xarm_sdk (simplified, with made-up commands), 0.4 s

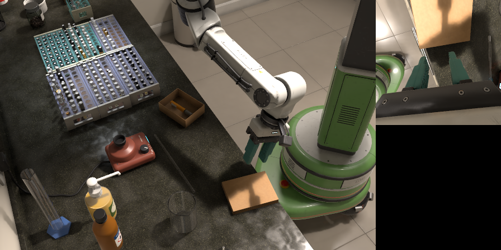R 163 563 64, 21 29 -94, 72 61 34, 41. Camera 62 1265 984, 26 -62 -74, -94 -33 -5
arm.set_servo_cartesian([162.9, 563.3, 64.2, 159.9, -4.7, 131.9])
arm.set_gripper_position(370)

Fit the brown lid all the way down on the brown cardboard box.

arm.set_servo_cartesian([132.3, 539.9, 62.6, 134.6, -5.3, 142.5])
arm.set_gripper_position(293)
